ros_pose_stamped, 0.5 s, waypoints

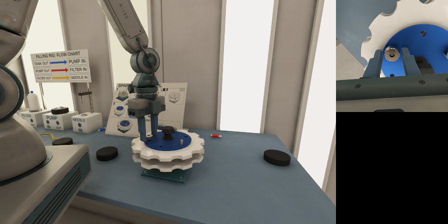R 224 -291 984, -1 0 -100, 68 -74 0, 35. Base. Camera -269 -328 1172, 97 -5 -23, -6 -100 -2
pose: {position: {x: 0.2242, y: -0.2915, z: 0.9841}, orientation: {x: 0.931, y: 0.364, z: -0.004, w: 0.001}}
gripper: {position: 0.0348}
base: {forward: 0.0000, left: 0.0000, turn_left: 0.000}

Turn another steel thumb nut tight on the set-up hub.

pose: {position: {x: 0.2242, y: -0.2914, z: 0.9839}, orientation: {x: 0.560, y: 0.829, z: -0.001, w: 0.001}}
